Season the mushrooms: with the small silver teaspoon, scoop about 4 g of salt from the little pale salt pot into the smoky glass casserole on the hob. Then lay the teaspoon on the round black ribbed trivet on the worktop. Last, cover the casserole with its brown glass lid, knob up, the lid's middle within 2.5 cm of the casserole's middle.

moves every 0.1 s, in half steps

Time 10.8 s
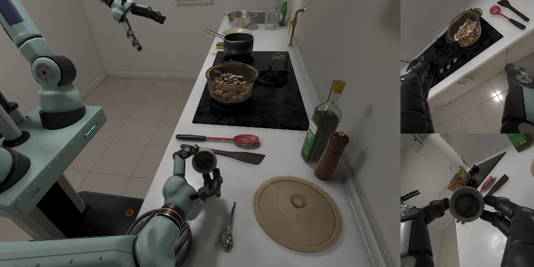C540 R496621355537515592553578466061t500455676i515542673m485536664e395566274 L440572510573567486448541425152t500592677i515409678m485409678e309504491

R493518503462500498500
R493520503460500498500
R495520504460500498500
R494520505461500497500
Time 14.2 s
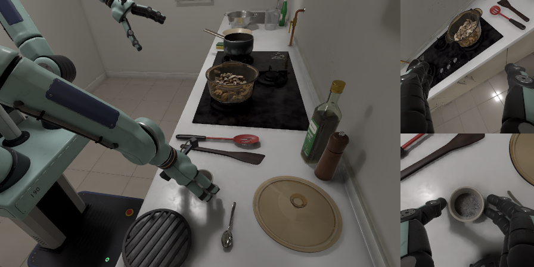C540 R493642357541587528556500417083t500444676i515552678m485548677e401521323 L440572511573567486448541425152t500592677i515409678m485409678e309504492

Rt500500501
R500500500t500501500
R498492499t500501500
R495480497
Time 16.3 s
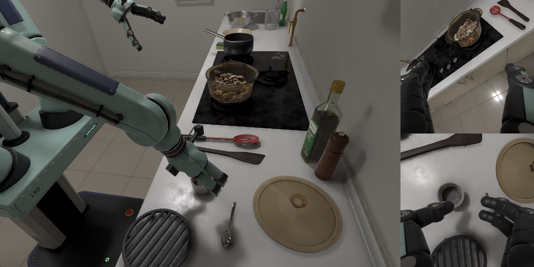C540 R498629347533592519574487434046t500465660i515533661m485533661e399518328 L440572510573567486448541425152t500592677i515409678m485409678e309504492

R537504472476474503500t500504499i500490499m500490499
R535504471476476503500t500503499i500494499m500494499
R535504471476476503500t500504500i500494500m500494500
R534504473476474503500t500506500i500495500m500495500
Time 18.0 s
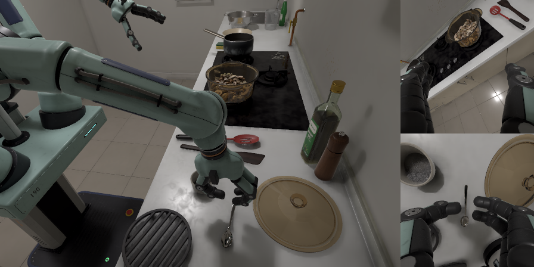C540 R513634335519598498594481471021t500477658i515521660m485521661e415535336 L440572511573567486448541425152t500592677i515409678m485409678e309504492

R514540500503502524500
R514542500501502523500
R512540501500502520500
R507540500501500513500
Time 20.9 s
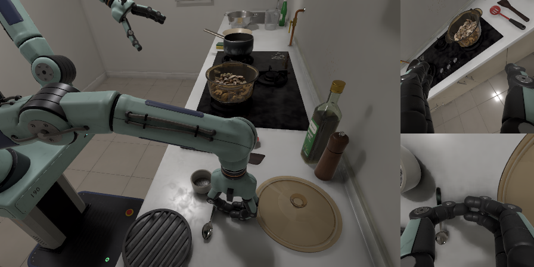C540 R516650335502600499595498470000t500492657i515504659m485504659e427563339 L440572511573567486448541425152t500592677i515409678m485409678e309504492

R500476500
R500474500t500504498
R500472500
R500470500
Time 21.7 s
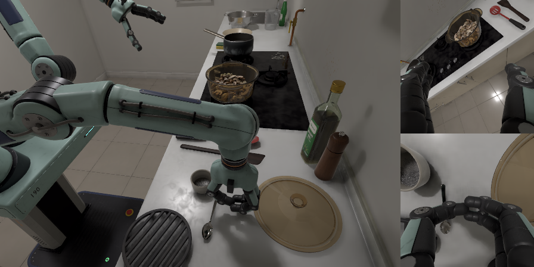C540 R516643335502600499595497470000t500492657i515504659m485504659e426559339 L440572511573567486448541425152t500592677i515409678m485409678e309504492

hold
R497500500t500499500i500501500m500501500
R493500503t500495500i500506500m500506500
R485500507t500490501i500510500m500510500
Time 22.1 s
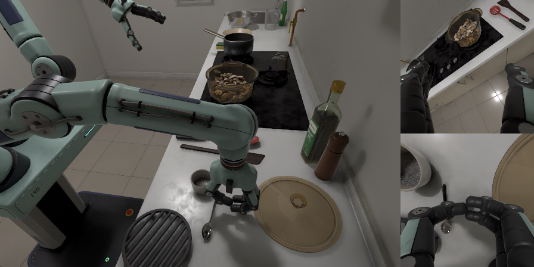C540 R515643335502600499595498470000t500488658i515508659m485508659e426558339 L440572511573567486448541425152t500592677i515409678m485409678e309504492

R475502511t500489501i500514501m500514501
R467502516
R463502518500502500500
R466504517
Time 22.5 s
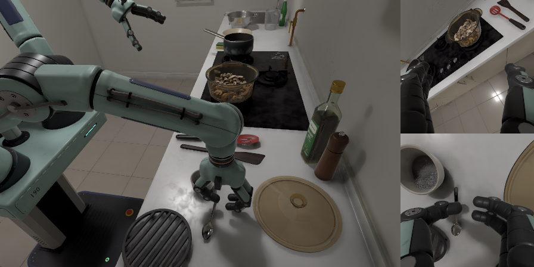C540 R508643338503600499595497469019t500479658i515520660m485520660e422548339 L440572511573567486448541425152t500592677i515409678m485409678e309504492

R468506517
R474510513
R484516506
R492524501
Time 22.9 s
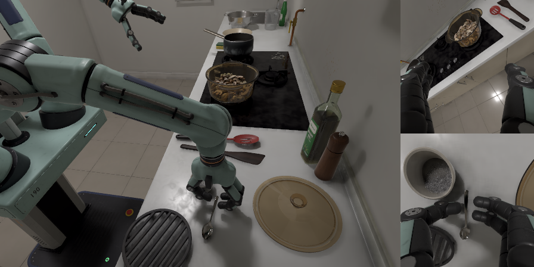C540 R503646341503600499595497469020t500478658i515520660m485520660e419543340 L440572511573567486448541425152t500592677i515409678m485409678e309504492

R497526500
R499524502
R500518500
R500512500
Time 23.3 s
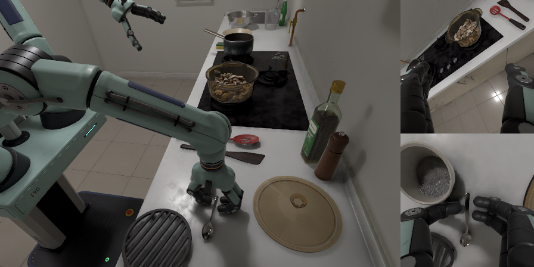C540 R503650341502600499595498469019t500478658i515520660m485520660e421545340 L440572511573567486448541425152t500592677i515409678m485409678e309504492

hold
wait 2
Rt500503501i500497500m500497500
Rt500505501i500495500m500495500
R501504498i500495500m500495500
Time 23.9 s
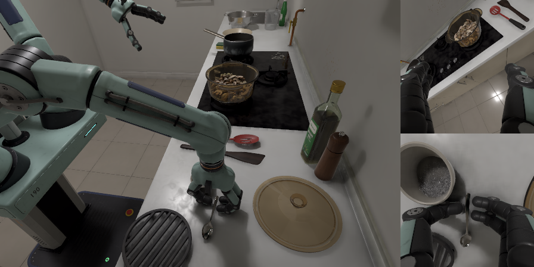C540 R503650341502600499595498469013t500482658i515517660m485517660e421545340 L440572511573567486448541425152t500592677i515409678m485409678e309504492

Rt500504500i500495500m500495500
Ri500495500m500495500
Rt500503500i500495500m500495500
Rt500503501i500495500m500495500
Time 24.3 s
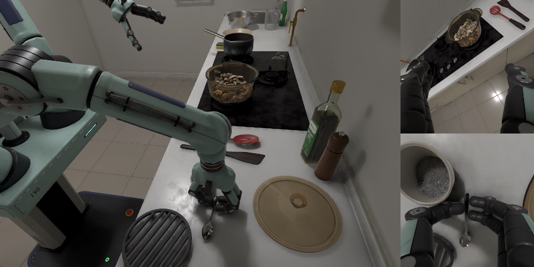C540 R503650341502600499595497469005t500485658i515512660m485512660e421545340 L440572511573567486448541425152t500592677i515409678m485409678e309504492

Rt500503501i500495500m500495500
Rt500501500i500496500m500499500
Rt500501499i500499499m500499499
R498502499t500502498i500499498m500498498
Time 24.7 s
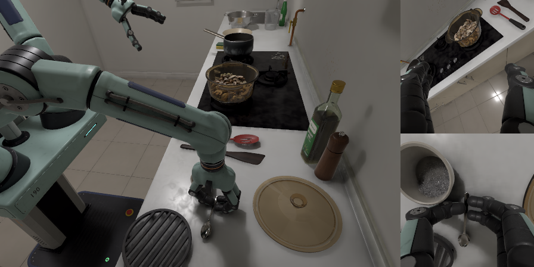C540 R503650341502600499595497469001t500486658i515509660m485510660e421545340 L440572511573567486448541425152t500592677i515409678m485409678e309504492

R498492499t500503498i500498498m500497498
R500482500t500503499m500497499
R500474500
R500474500
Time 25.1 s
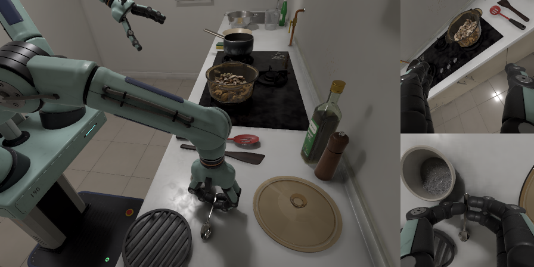C540 R503647341502600499595497469000t500487658i515509659m485508660e420543340 L440572511573567486448541425152t500592677i515409678m485409678e309504492

R500472500
R500472500
R500482500
hold
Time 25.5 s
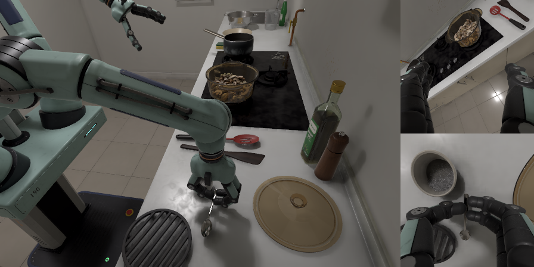C540 R503642341503600499595497469000t500487658i515509659m485508660e419541340 L440572511573567486448541425152t500592677i515409678m485409678e309504492

hold
hold
R500482500
R500464503502500501500
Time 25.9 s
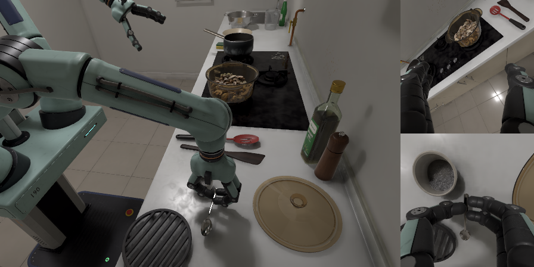C540 R503642341502600499595498469000t500487658i515509659m485508660e418541340 L440572511573567486448541425152t500592677i515409678m485409678e309504492

R501448516508502499500
R500442532515504496500
R498444548525504493500
R498454562531504490500
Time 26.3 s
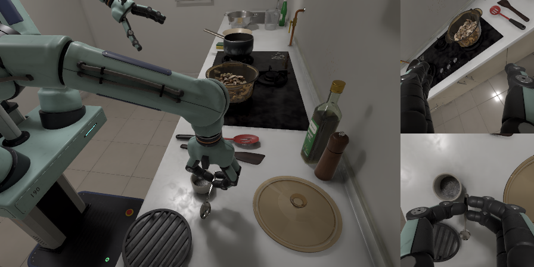C540 R503629349506599512594498467000t500487658i515509659m485508660e415535337 L440572511573567486448541425152t500592677i515409678m485409678e309504492

R497464566537504489500
R496466568537504489500
R494468564537506489500
R495468563538506488500
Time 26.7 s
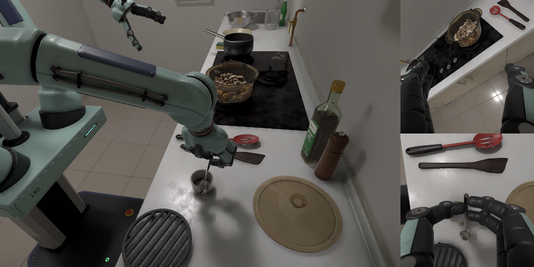C540 R502622364514592536593500463000t500487658i515509659m485508660e410529330 L440572511573567486448541425152t500592677i515409678m485409678e309504492

R494470557540504489500
R494474553536504491500t500503498i500498500m500499500
R495482541527504493500
R495488528519502494500
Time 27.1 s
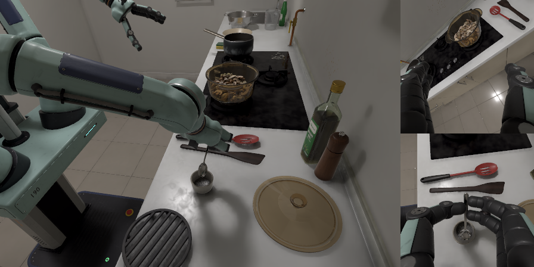C540 R502617374521581555592502461000t500487658i515509660m485509660e406527322 L440572511573567486448541425152t500592677i515409678m485409678e309504492

R496494512
R499498502506500499500
R500500500
hold
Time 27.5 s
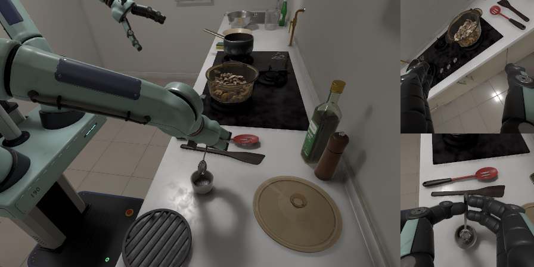C540 R501616375522579558592503461000t500487658i515509660m485509660e406527320 L440572511573567486448541425152t500592677i515409678m485409678e309504492

hold
R500516497510500497500
R499530494517500493500
R496540488520502492500
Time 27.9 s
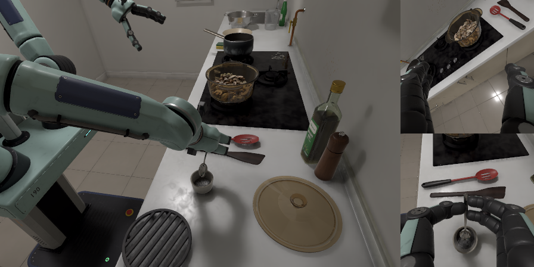C540 R501620375524574563592503461000t500487658i515509660m485509660e406530315 L440572511573567486448541425152t500592677i515409678m485409678e309504492

R495538489517500493500
R496536495
R500532503500500500500
R503530510487500505500
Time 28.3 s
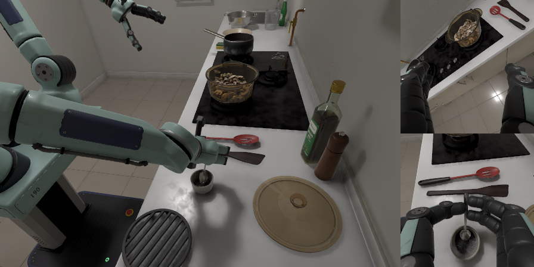C540 R501626374526570567592503461000t500487658i515509660m485509660e407536309 L440572510573567486448541425152t500592677i515409678m485409678e309504492

R504526512476500510500
R504520512470500511500
R503520510469502512500
R502520504472502512500
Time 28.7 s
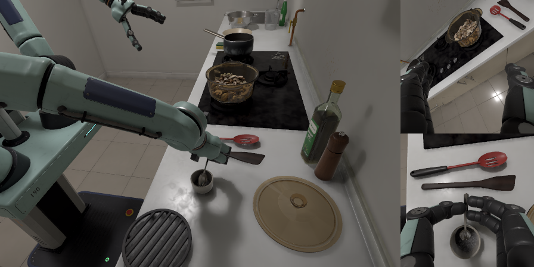C540 R501632376519584551592503460000t500487658i515509660m485508660e411533323 L440572511573567486448541425152t500592677i515409678m485409678e309504491

R502518501476500510500
R500516500478500507500
R500512497481500506500
R498510496485500504500
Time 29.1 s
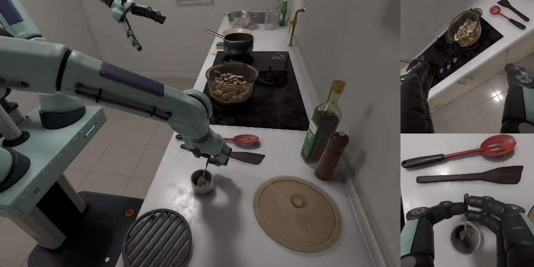C540 R501635376515591539592502460000t500487658i515509660m485508660e413533334 L440572511573567486448541425152t500592677i515409678m485409678e309504491

R499506494488500504500
R498506499487500505500
R500506503485500507500
R503510510477500508500
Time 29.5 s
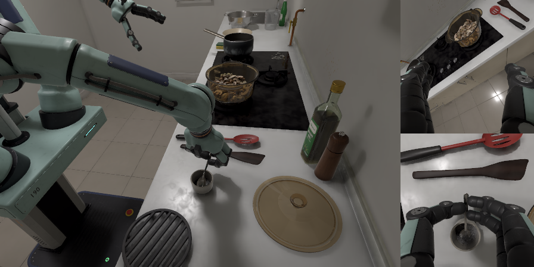C540 R501637375511595529592502460000t500487658i515509660m485509660e414533340 L440572511573567486448541425152t500592677i515409678m485409678e309504492

R505512511469500512500
R505512513464500513500
R505512513462500515500
R504508512462500515500
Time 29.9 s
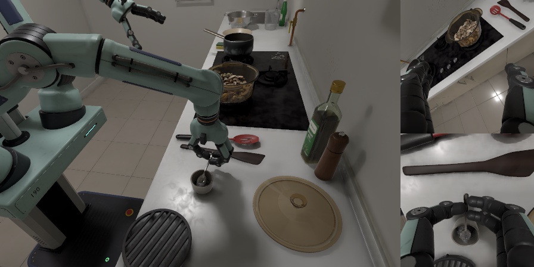C540 R502639377501600505591501460000t500487658i515509660m485509660e418540357 L440572511573567486448541425152t500592677i515409678m485409678e309504491

R502502511464498513500
R496494512462492512500
R488488514463484511500
R481484513466478510500t500504497m500498499
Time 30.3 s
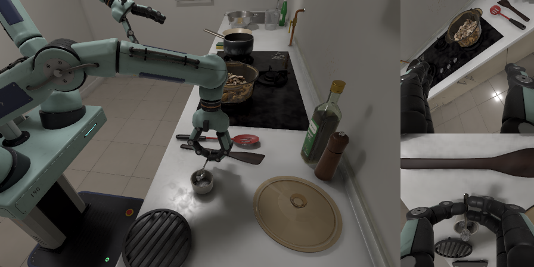C540 R500638378494598479594498467000t500487658i515509660m485509660e420551372 L440572511573567486448541425152t500592677i515409678m485409678e309504491

R479484509471474509500
R484490506482482504500
hold
hold
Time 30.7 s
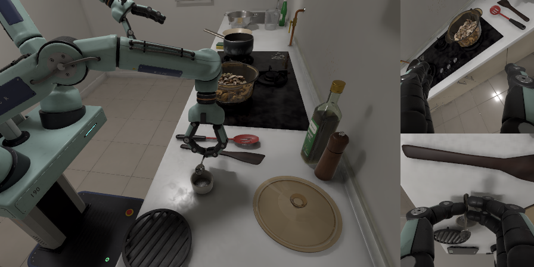C540 R498636379494595468597498477000t500487658i515509660m485509660e418551379 L440572511573567486448541425152t500592677i515409678m485409678e309504492

R501502498499500502500
R500500500
hold
hold
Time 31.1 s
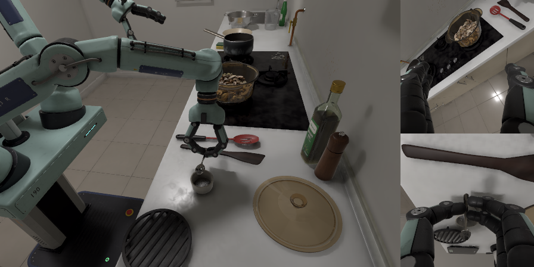C540 R498636379494594468597498477000t500487658i515509660m485509660e418552379 L440572511573567486448541425152t500592677i515409678m485409678e309504492

hold
hold
R497498510500496500500
R493492524500490500500
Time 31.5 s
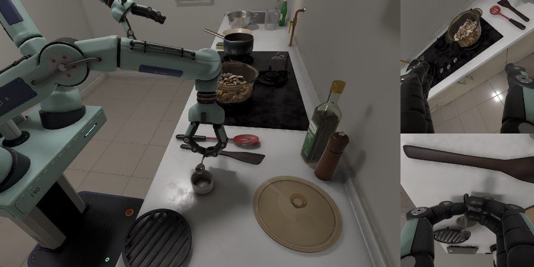C540 R498636381494594468598499479000t500487658i515509660m485509660e418552379 L440572510573567486448541425152t500592677i515409678m485409678e309504492

R485484548500482500500
R480476567500472500500
R474472582501466498500
R472468588503462500500
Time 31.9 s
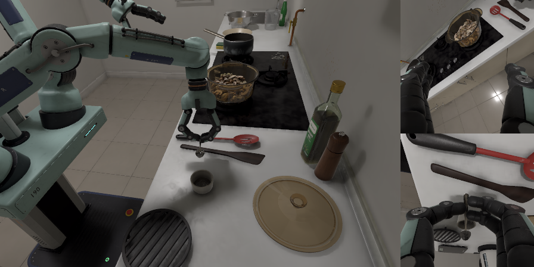C540 R494632392500595467600498496000t500487658i515509660m485509660e413545385 L440572511573567486448541425152t500592677i515409678m485409678e309504492

R469468591502460501500
R471466590500460500500
R470468587500460500500
R471468582502460501500
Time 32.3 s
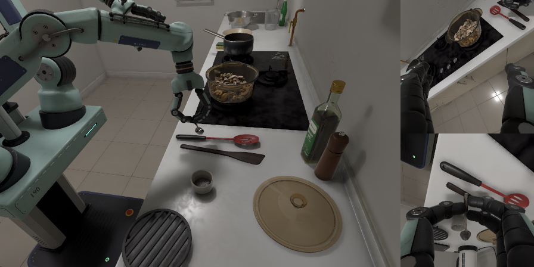C540 R487624413511595470596498528000t500487658i515509660m485509660e405538392 L440572511573567486448541425152t500592677i515409678m485409678e309504492

R472468581503460500500
R473468579503462500500
R473468579500462500500
R475468576500460500500
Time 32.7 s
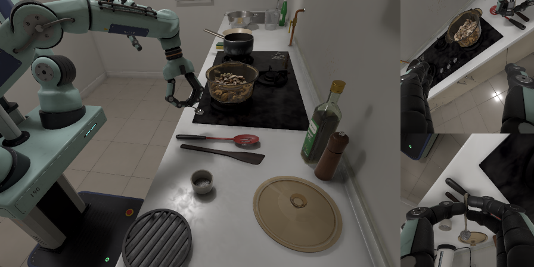C540 R482618430519595475584498554000t500487658i515509660m485509660e399534397 L440572511573567486448541425152t500592677i515409678m485409678e309504492

R477468574501460498500
R478468573503460500500
R483472569503460500500
R492474566503460500500
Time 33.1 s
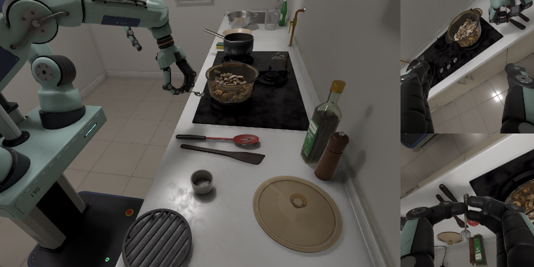C540 R478612444525595482568497574000t500487658i515509660m485509660e394531400 L440572511573567486448541425152t500592677i515409678m485409678e309504492

R503478561504462498500
R511484560506462495500
R521490557507462493500
R526492553509462494500
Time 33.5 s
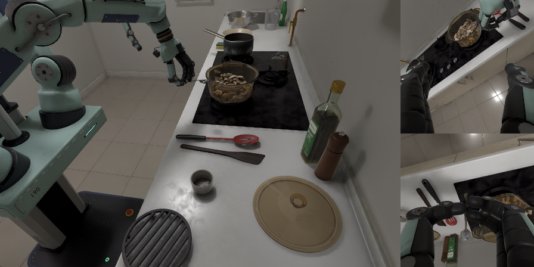C540 R480608457531595492544493589000t500487658i515509660m485509660e394533401 L440572511573567486448541425152t500592677i515409678m485409678e309504492

R532492552509462494500
R534492552509464494500
R532492548515470496500
R533492543521476498500
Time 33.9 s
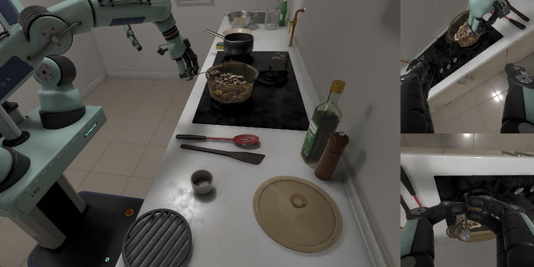C540 R487607469534594510518483597000t500487658i515509660m485509660e399539401 L440572511573567486448541425152t500592677i515409678m485409678e309504492

R532490535530486499500
R530488531536494501500
R530484526539500503500
R530484524541504505500
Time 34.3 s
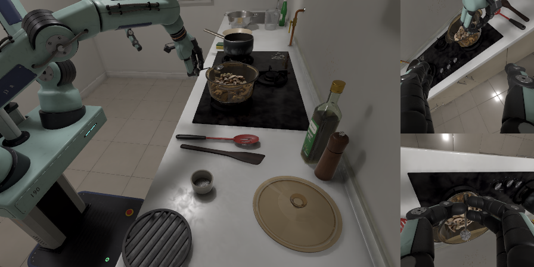C540 R494604476532589533515461591000t500487658i515509660m485509660e405541395 L440572511573567486448541425152t500592677i515409678m485409678e309504492

R530484524543504506500
R528484523541504507500
R525484520540506509500i500499501
R523486519539508511500
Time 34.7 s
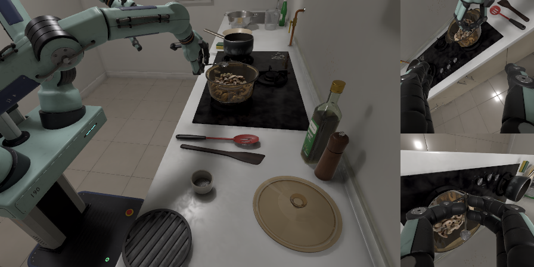C540 R499601482529578555521438576000t500487658i515509660m485509660e411543386 L440572511573567486448541425152t500592677i515409678m485409678e309504492

R520486517538508515500
R517486514537510517500
R516484512536512518500
R515484510536512518500
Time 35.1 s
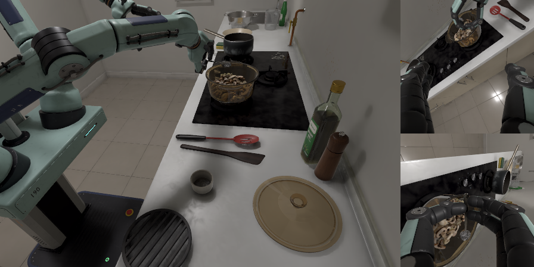C540 R502598485526567570533426559000t500487658i515509661m485509660e416548379 L440572511573567486448541425152t500592677i515409678m485409678e309504492

R516484509536510518500
R519486508535510520500
R520484507535510520500
R518486506535510520500
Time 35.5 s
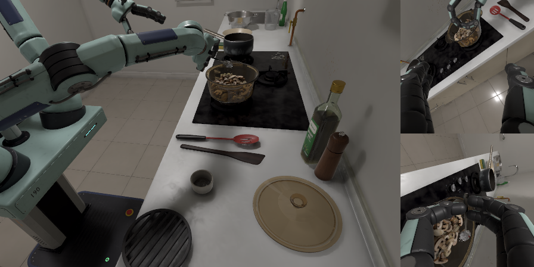C540 R506594487523550584549420534000t500487658i515509661m485509660e421554374 L440572511573567486448541425152t500592677i515409678m485409678e309504492

R519486504534512517500
R519488504534512517500
R518490503533510516500
R517492500528508515500
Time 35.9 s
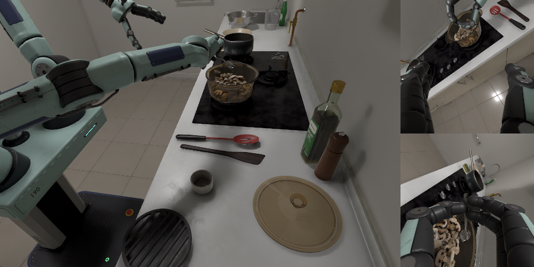C540 R510591488525534591560421514000t500487658i515509661m485509660e425562368 L440572511573567486448541425152t500592677i515409678m485409678e309504492

R513494499520506510500
R507494500513504506500
R503496500508502503500
hold
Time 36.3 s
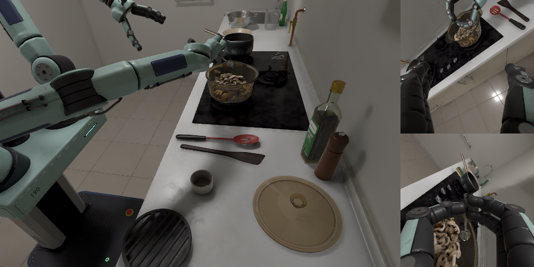C540 R512590488526526593565424503000t500487658i515509661m485509660e426566366 L440572511573567486448541425152t500592677i515409678m485409678e309504492

hold
hold
hold
Rt500504498i500498499
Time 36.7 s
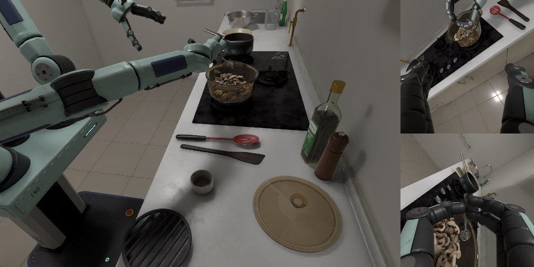C540 R512590488526526593565424503000t500487658i515509661m485509660e426566366 L440572511573567486448541425152t500592677i515409678m485409678e309504492

hold
hold
hold
hold
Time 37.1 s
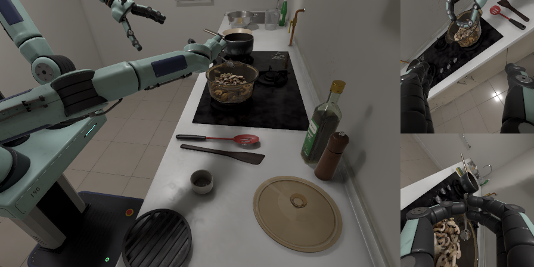C540 R512590488526526593565424503000t500487659i515509660m485509660e426566366 L440572511573567486448541425152t500592677i515409678m485409678e309504492

hold
hold
hold
hold
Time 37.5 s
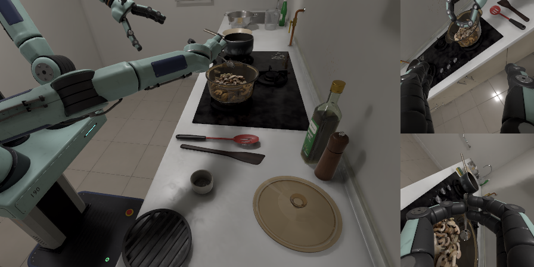C540 R512590488526526593565424503000t500487659i515509660m485509660e426566366 L440572511573567486448541425152t500592677i515409678m485409678e309504492

hold
hold
hold
hold
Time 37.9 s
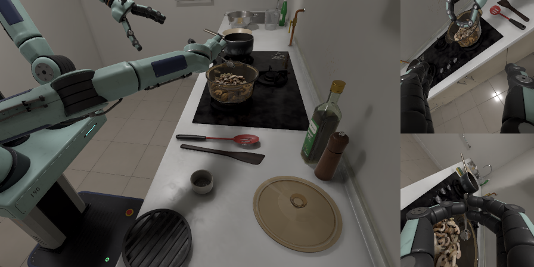C540 R512590488526526593565424503000t500487659i515509660m485509660e426566366 L440572511573567486448541425152t500592677i515409678m485409678e309504492

hold
hold
hold
hold
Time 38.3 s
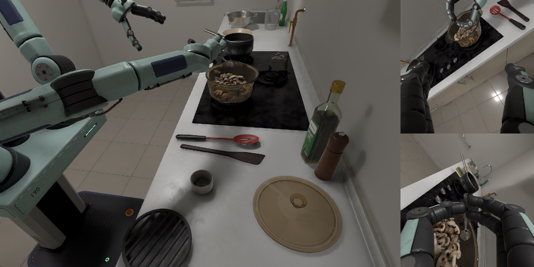C540 R512590488526526593565424503000t500487659i515509660m485509660e426566366 L440572511573567486448541425152t500592677i515409678m485409678e309504492

hold
hold
hold
hold
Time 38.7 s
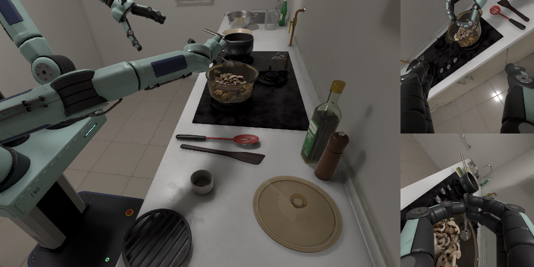C540 R512590488526526593565424503000t500487659i515509660m485509660e426566366 L440572511573567486448541425152t500592677i515409678m485409678e309504492

hold
hold
hold
hold
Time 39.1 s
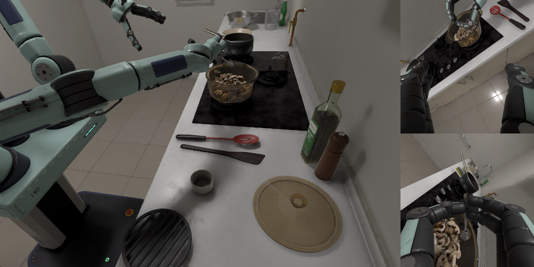C540 R512590488526526593565424503000t500487659i515509660m485509660e426566366 L440572511573567486448541425152t500592677i515409678m485409678e309504492

hold
hold
hold
hold
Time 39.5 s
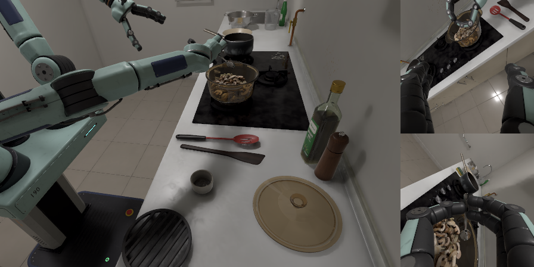C540 R512590488526526593565424503000t500487659i515509660m485509660e426566366 L440572511573567486448541425152t500592677i515409678m485409678e309504492

hold
hold
hold
hold
hold
